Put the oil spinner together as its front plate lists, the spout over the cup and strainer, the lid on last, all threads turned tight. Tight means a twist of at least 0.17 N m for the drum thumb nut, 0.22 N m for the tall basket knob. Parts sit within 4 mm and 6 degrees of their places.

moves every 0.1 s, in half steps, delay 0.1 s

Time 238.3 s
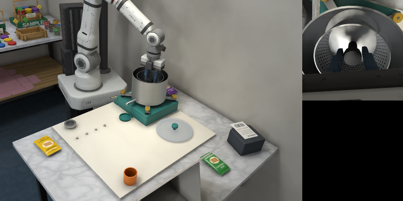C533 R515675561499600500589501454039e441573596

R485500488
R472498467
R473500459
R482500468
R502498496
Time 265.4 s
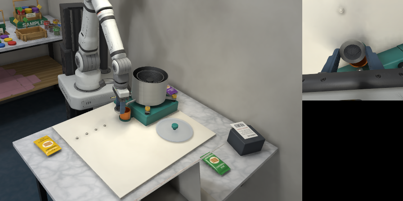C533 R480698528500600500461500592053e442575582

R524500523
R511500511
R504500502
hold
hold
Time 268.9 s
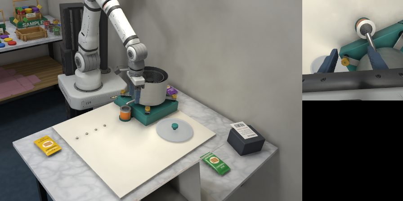C533 R498680524500600500461500592063e444575584

R593526464
R594530471
R595536479
R594538487
R593542493
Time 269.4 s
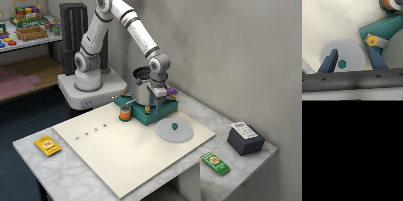C533 R522687515500600500460500592063e463584570

R593544497
R582542501
R564534503500498500500
R540520503
R518508500
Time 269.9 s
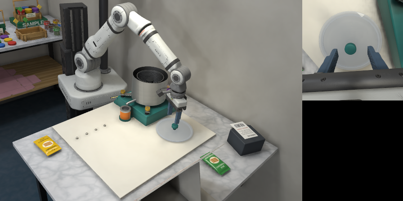C533 R544698515499600500460500592063e479595564

R504502500
hold
hold
R500522500500500498484
R498546498
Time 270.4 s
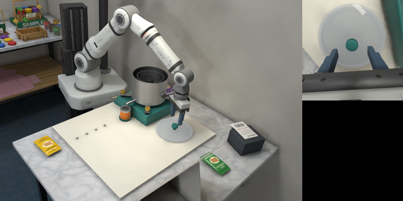C533 R547699515499600500460500591063e481597563

R498556498
R500546500
R500524502
hold
R500500500
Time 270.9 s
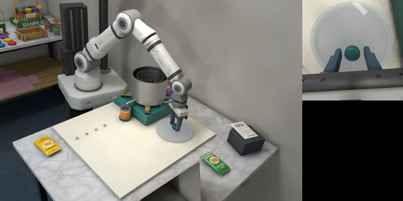C533 R547710514500600500460500591047e484601561

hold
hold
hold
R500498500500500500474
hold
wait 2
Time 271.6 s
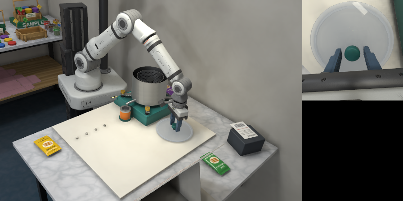C533 R547710514500600500460500591042e484601561

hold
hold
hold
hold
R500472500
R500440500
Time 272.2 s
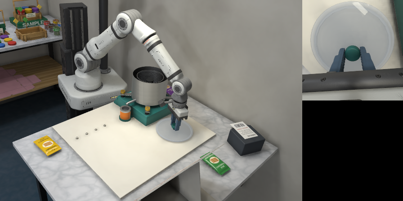C533 R547710514500600500460500591031e484601561

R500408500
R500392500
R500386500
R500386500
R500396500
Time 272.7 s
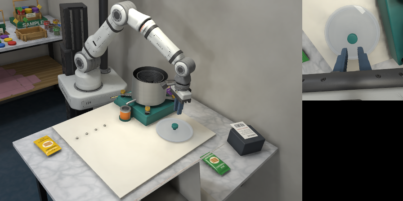C533 R547684514500600500460500591021e477593566

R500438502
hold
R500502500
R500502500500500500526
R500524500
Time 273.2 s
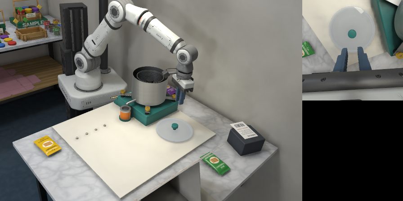C533 R547673515500600500460500591021e474590568

R500554500
R500586498
R500600498
R500594500
R500572500500502500500
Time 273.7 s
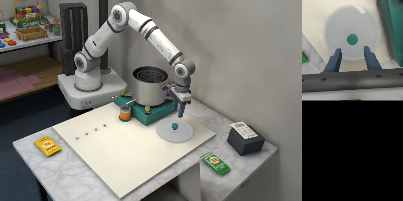C533 R547692514500600500460500591047e478594565

R498540500
hold
R500500500
hold
R500502500
R500520500
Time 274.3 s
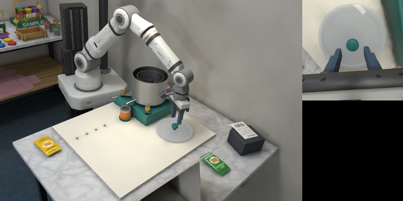C533 R547699514500600500460500592047e481597563

R500542500
R500552500
R500548500
R500528502
hold
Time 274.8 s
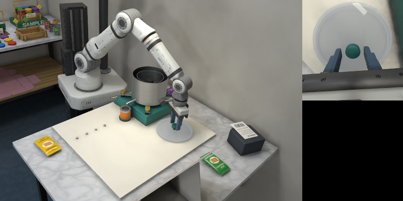C533 R547709514500600500460500592047e484600561

R500500500
hold
R500500500500500500474
R500498500
hold
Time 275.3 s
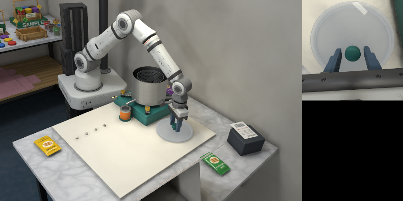C533 R547710514500600500460500592043e484601561

hold
hold
hold
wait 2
R500470500
R500440500
